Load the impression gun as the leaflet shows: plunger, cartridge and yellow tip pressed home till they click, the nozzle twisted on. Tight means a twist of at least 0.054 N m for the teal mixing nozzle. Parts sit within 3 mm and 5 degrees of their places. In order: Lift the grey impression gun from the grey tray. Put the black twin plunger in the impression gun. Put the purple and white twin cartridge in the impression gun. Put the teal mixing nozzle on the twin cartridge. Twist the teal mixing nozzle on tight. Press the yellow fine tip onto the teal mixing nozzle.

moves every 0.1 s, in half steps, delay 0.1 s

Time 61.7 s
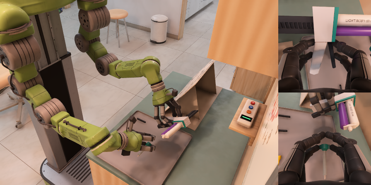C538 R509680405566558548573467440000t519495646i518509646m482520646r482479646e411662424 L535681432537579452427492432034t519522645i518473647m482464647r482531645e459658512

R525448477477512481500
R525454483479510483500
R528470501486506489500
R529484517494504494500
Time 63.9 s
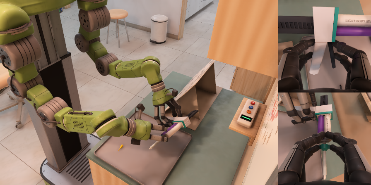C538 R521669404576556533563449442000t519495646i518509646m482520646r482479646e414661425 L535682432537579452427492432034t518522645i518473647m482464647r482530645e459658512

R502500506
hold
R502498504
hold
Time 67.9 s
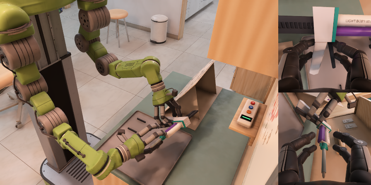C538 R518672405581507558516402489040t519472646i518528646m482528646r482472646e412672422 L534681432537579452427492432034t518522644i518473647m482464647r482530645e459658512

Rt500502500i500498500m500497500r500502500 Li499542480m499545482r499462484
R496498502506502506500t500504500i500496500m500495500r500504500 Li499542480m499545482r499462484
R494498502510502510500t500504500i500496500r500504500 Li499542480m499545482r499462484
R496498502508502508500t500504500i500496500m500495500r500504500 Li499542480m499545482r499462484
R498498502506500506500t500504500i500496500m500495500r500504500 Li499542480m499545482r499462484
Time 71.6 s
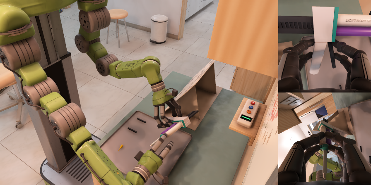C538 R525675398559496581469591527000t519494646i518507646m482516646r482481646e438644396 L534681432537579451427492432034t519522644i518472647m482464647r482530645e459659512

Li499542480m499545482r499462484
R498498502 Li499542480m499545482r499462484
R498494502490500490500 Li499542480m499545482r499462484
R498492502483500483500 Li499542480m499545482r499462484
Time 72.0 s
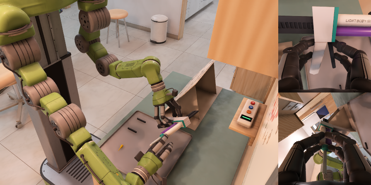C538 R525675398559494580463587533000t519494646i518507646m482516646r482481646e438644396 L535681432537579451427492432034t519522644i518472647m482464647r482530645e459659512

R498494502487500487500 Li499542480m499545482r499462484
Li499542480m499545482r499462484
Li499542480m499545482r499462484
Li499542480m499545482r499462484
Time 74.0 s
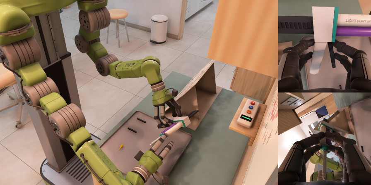C538 R525674398559496581470592526000t519494646i518507646m482515646r482481646e437645397 L535681432537579451427492432034t519522644i518472647m482464647r482530645e459659512

Rt500450506i500540507m500539505r500464505
Rt500444500i500556500m500547503r500456501
Rt500463496i500539497m500538497r500461496
Rt500481494i500528493m500525494
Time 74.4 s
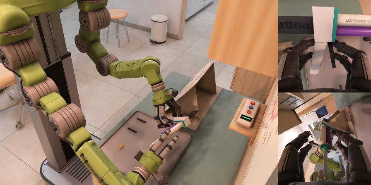C538 R525674398559496581470592526084t519446653i518546654m482549652r482449652e437645397 L535682432537579451427492432034t519522644i518472647m482464647r482530645e459659512

Rt500490496
hold
Rt500498499
hold
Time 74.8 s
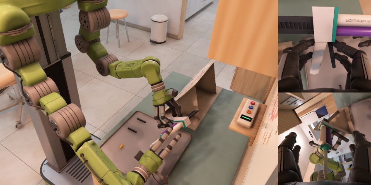C538 R525674398559496581470592526126t519426647i518573647m482573647r482427647e437645397 L535682432537579451427492432034t519522644i518472647m482464647r482530645e459659512

hold
hold
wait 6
R498498502496500498500t500503500i500497499m500497500r500502499
R498498502494500496500t500508500i500492499m500492500r500507499e498508502
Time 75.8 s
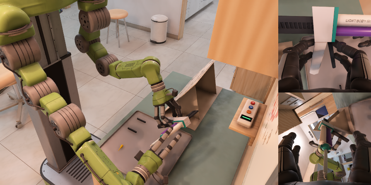C538 R525674398559496581470592526126t519426647i518574647m482574646r482427647e437645397 L535682432537579452428492432034t519522644i518472647m482464647r482530645e459659512

R496496502494500494500t500512500i500489500m500488500r500511500e496514504
R496496502494500494500t500511500i500488500m500489500r500511500
R498496502494500494500t500508500i500488500m500489500r500511500
R498496502494498494500t500506500i500488500m500489500r500511500
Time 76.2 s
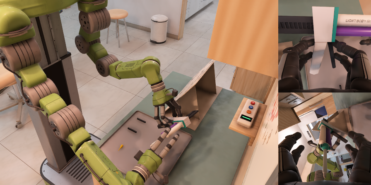C538 R525674398559498581474594522105t519440647i518560647m482560647r482439647e436647398 L535681432537579451428492432034t519522644i518472647m482464647r482530645e459659512

R498496502494498494500t500505500i500488500m500489500r500511500
R498496502494500494500t500505500i500488500m500489500r500511500
R498498502494500494500t500507500i500488500m500488500r500511500
R498498502494500494500t500508500i500488500m500488500r500511500
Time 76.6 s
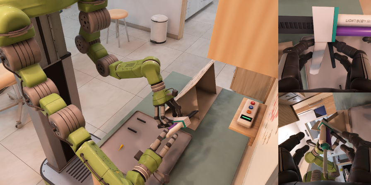C538 R525674398558499581477596517083t519447647i518545647m482547647r482453647e436647398 L535682432537579452428492432034t519522644i518472647m482464647r482530645e459659512

R498496502494500496500t500509500i500488500m500488500r500512500
R498496502494500496500t500509500i500488500m500488500r500512500
R498496502494500494500t500509500i500490500m500489500r500512500
R498498502494500494500t500510500i500495500m500495500r500505500
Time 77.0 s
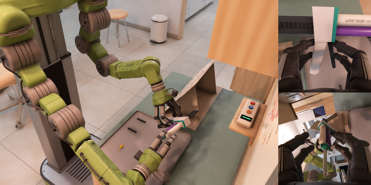C538 R525674398558501582481597513057t519458647i518531647m482532647r482467647e436647398 L535682432537579452428492432034t519522644i518472647m482464647r482530645e459659512

R498498502494500494500t500512500i500496500m500496500r500505500
R498496502494500494500t500508500i500499500m500499500r500501500
R498496502494500494500t500505498i500489497m500489497r500512497
R498496502494500494500t500503500i500499500m500499500r500502500
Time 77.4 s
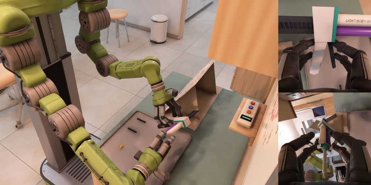C538 R525674398558502581485598509040t519470647i518526647m482527647r482473647e436647398 L535682432537579452428492432034t519522644i518472647m482464647r482530645e459659512

R496498502494500496500t500506499i500494499m500494499r500506499
R496498502494500496500t500513497i500487496m500486496r500514496
R498496502494500494500t500501501i500504501m500503501r500497501
R498496502494500494500i500508502
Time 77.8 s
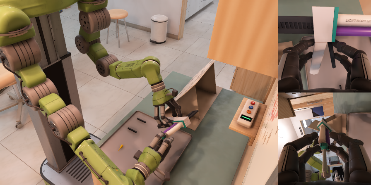C538 R524673398558504581488599504019t519480645i518515644m482516644r482484644e435648399 L535682432537579452428492432034t519522644i518472647m482464647r482530645e459659512

R498496502494500494500m500510502r500490502
R498496502494500494500t500498500
R498498502494500494500m500501500r500498500
R498498502494500494500
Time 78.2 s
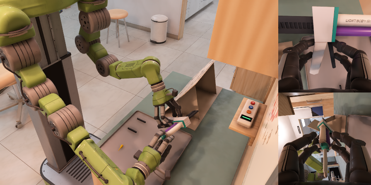C538 R524673398558505581492600500035t519475647i518526647m482526647r482474647e435648399 L535682432537579452428492432034t519522644i518472647m482464647r482530645e459659512

R498496500494500494500
R498496500496500496500
R498498502496500498500
hold
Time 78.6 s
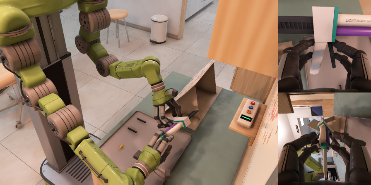C538 R524673398558506581495600496035t519474647i518526647m482526647r482474647e434648399 L535682432537579452428492432034t519522644i518472647m482464647r482530645e459659512

hold
Lt499474487
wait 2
Rt500505500i500495500m500495500r500506500
hold
Rt500505500i500495500m500495500r500506500
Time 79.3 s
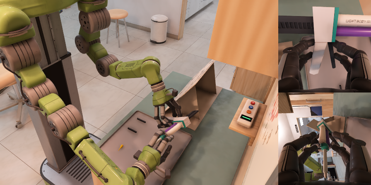C538 R524673398558507581495600495033t519476647i518525647m482525647r482475647e434648400 L535682432537579452428492432034t518522644i518473647m482464647r482530645e459659512

Rt500505500i500495500m500495500r500506500
Rt500505500i500495500m500495500r500506500
Rt500505500i500495500m500495500r500506500
Rt500505500i500495500m500495500r500506500
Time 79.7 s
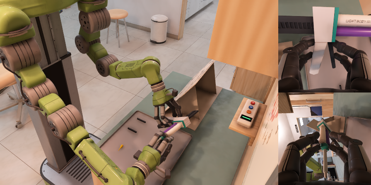C538 R524673398558507581495600495020t519483647i518518647m482519647r482482647e434648400 L535682432537579452428492432034t518522644i518473647m482464647r482530645e459659512

Rt500505500i500495500m500495500r500501500
Rt500505500i500495500m500500499
Rt500505500i500495500m500500499
Rt500505500i500494500
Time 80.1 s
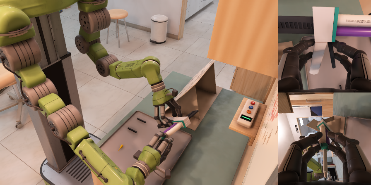C538 R524673398558507581495600495008t519489647i518513647m482516647r482484648e434648400 L535682432537579452428492432034t518522644i518473647m482464647r482530645e459659512

Rt500505500i500494500r500501499
Ri500494500
Rt500505497i500493496m500491497r500510496
R498498502506500504500t500506496i500491494m500489496r500512495
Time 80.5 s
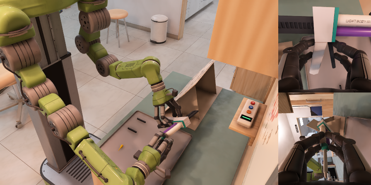C538 R524673398558507581495600495000t519494647i518507648m482517647r482484647e434648400 L535682432537579452427492432034t518522644i518473647m482464647r482530645e459659512

R496500502516500511500t500502498i500497497m500495498r500506498e504508496 Le502498498
R496502502523500517500e502516498 Le502496500
R496504502523500521500
R496502502523502521500
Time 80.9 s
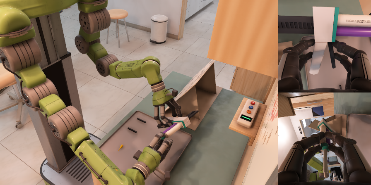C538 R524673398558503581488599505000t519494646i518507646m482517646r482485646e434650399 L534682432537579452427492432034t518522644i518473647m482464647r482530645e459659512

R496502504523502521500
R496504504523502523500
R496504504523502523500r500506498
R496504502521502521500
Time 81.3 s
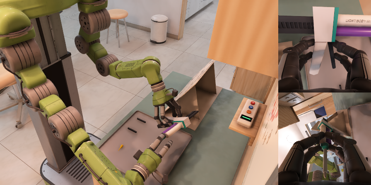C538 R524674399559499581473594521000t519494646i518507646m482517646r482485647e435650399 L535682432537579452428492432034t518522644i518473647m482464647r482530645e459659512

R496502502519502517500
R498500502512502511500
R498498502
hold
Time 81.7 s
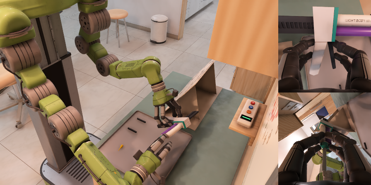C538 R524675399560496580463587533000t519494646i518507646m482518646r482484647e434650399 L535682432536580452428492431034t518522644i518473647m482464647r482530645e459659512

hold
Ri500497499m500493499r500507498
Rt500492503i500506503m500501502r500498501
Rt500474508i500527507m500521505r500481504
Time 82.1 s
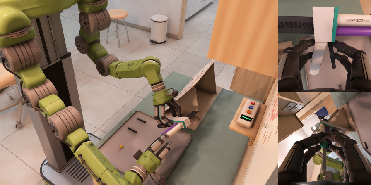C538 R524675399560496580462587533000t519494646i518507646m482519647r482484647e434650400 L535682432537580452428492431034t518522644i518472647m482464647r482530645e459659512

Rt500448505i500552504m500536503r500458503
Rt500449499i500549500m500548498r500455501
Rt500466495i500538495m500535495r500465496
Rt500480494i500523494m500521495r500478494
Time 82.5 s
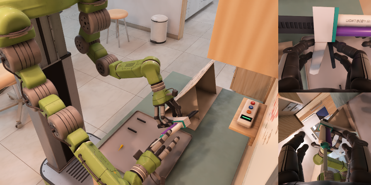C538 R524675399560496580462586533102t519440651i518557651m482561650r482442651e434650400 L535682432537579452428492432034t518522644i518473647m482464647r482530645e459659512

Rt500491497i500512496r500488496
Rt500495498
Rt500498499
hold
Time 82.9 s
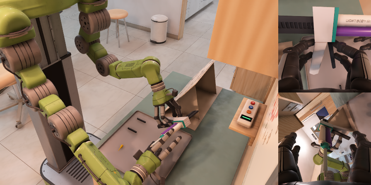C538 R524675399560496580462586533126t519427647i518573647m482574647r482426647e434650400 L535682432537579452428492432034t518522644i518473647m482464647r482530645e459659512

R494498498498500496500t500507500i500496500m500496500r500504500
R481498485489500486500t500513500i500491500m500490500r500510500e492516494 Le502498498
R469496475481500475500t500512500i500488500m500488500r500512500
R465496471475500471500t500508500i500489500m500489500r500511500
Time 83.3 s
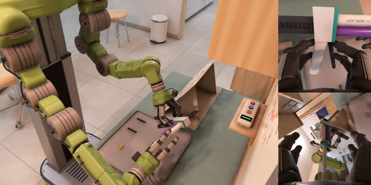C538 R521675397560496580468590529114t519436647i518566647m482566647r482434647e433651399 L535682432537579452427492432034t518522644i518473647m482464647r482530645e459659512

R465496475475498471500t500505500i500489500m500489500r500511500
R467500485473494475500t500504500i500489500m500489500r500511500
R472502493471492479500t500505500i500489500m500489500r500511500
R476506503469488485500t500506499i500489498m500489498r500511498
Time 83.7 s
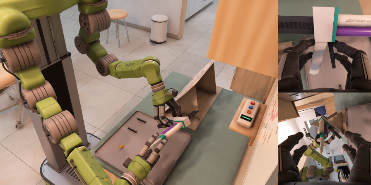C538 R515675392558500582486598510093t519444647i518552647m482552647r482448647e430653397 L535682432537579452428492432034t518522644i518473647m482464647r482530645e459659512

R476508511468486489500t500508500i500489494m500489494r500511494
R477508517466484491500t500508500i500488488m500488488r500512488
R479508519466484491500t500509498i500488486m500488486r500512486
R479508519466484493500t500509494i500489490m500489490r500511490
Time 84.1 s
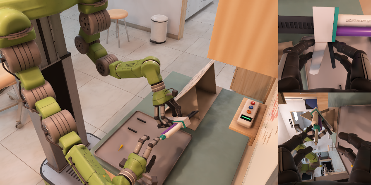C538 R510678394550515585494599485067t519453647i518536638m482536638r482464638e429653398 L535682432537579452428492432034t518522644i518473647m482464647r482530645e459659512

R479508517466484493500t500509490i500489495m500489495r500511495
R479510519464484492500t500510488i500490499m500490499r500510499
R479510519464482492500t500510490i500495500m500495500r500505500
R479510519466482493500t500508494i500495500m500495500r500505500
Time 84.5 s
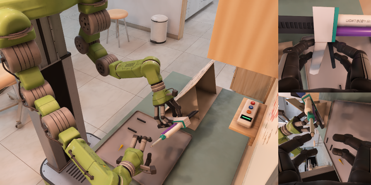C538 R505681397542535584503592460040t519467634i518523631m482523631r482477631e427653401 L535682432537579452428492432034t518522644i518473647m482464647r482530645e459659512

R479508519466484493500t500507498i500495500m500495500r500505500
R479508519466484493500t500507500
R479510521466484491500t500506500
R479510519466484491500t500505500
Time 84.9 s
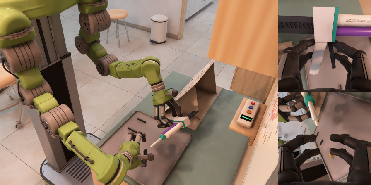C538 R501683401535553577513579440026t519477631i518518631m482518631r482482631e425654407 L535682432537579452428492432034t518522644i518473647m482464647r482530645e459659512

R479510519466482493500t500504500
R479510519466482493500t500501498i500497498m500496498r500504498
R477510521466484493500t500501500i500501500m500501500r500499500
R477510521466484493500t500501500i500501500m500501500r500499500
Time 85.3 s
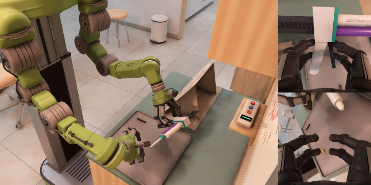C538 R496686404530569565526560424020t519481630i518517630m482516630r482484630e422657413 L535682432537579452428492432034t518522644i518473647m482464647r482530645e459659512

R479510521466484493500e479506535
R479510521468482493500e481502535
R479512519468480495500e483502533
R479512519470480497500e483500531 Le502510498
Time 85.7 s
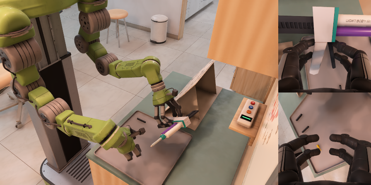C538 R492689408527582550538538416020t519482631i518518630m482518630r482482630e417659421 L535681432537579451427492432034t518522644i518473647m482464647r482530645e459658512

R479510519470478499500e483500529
R479512519472476501500e487500527
R479510519472476503500e487496525 Li499542480m499545482r499462484e500500500
R479512519472474505500e487494525 Li499542480m499545482r499462484e500502500
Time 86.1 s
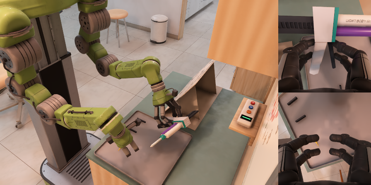C538 R488692411521591535552520417020t519482631i518518630m482518630r482482630e413659427 L535682432537579452428492432034t518522644i518473647m482464647r482530645e459659512

R479512521474474507500 Li499542480m499545482r499462484
R479512521476472507500 Li499542480m499545482r499462484
R481510519476472509500 Li499542480m499545482r499462484
R481512519474472511500 Li499542480m499545482r499462484
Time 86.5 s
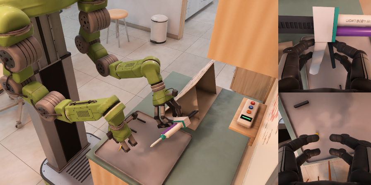C538 R483695414511597520567508426020t519482631i518518630m482518630r482482630e410659432 L535682432537579451428492432034t518522644i518473647m482464647r482530645e459659512

R479512519474472511500 Li499542480m499545482r499462484
R479512519476470509500 Li499542480m499545482r499462484
R481510517478474509500 Li499542480m499545482r499462484
R488506510 Li499542480m499545482r499462485
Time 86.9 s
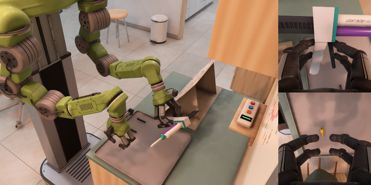C538 R479698418502600504581501441020t519482631i518518630m482518630r482482630e409661436 L535682432537579451428492432034t518522644i518473647m482464647r482530645e459659512

R494502504496496502500 Li499542480m499545482r499462485
Li499542480m498545482r499462484
Li499542480m498545482r498462484
Li498542480m498545482r498462484
Li498542480m498545482r498462485
R500500500 Li498542480m498545482r498462485
Li498542480m498545482r498462485
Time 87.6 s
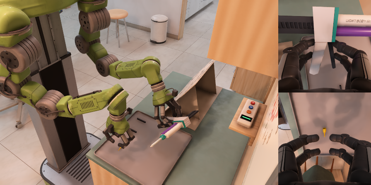C538 R478698418500600500583500444020t519482631i518518630m482518630r482482630e408661437 L535682432537579451428492432034t518522644i518473647m482464647r482530645e459659512

Li498542480m498545482r498462484
Li498542480m498545482r498462484
Li498542480m498545482r498462485
Li498542480m498545482r498462485
R498518502 Li498542480m498545482r498462485
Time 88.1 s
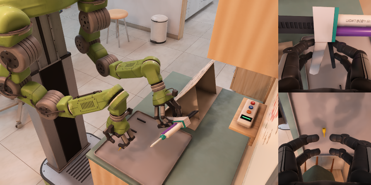C538 R478699418500600500583500444020t519482631i518518630m482518630r482482630e408662437 L535682432537579451428492432034t518522644i518473647m482464647r482530645e459659512

R498546502 Li498542480m498545482r498462485
R496556502 Li498542480m498545482r498462485
R498548500 Li498542480m498545482r498462485
R498534500 Li498542480m498545482r498462485
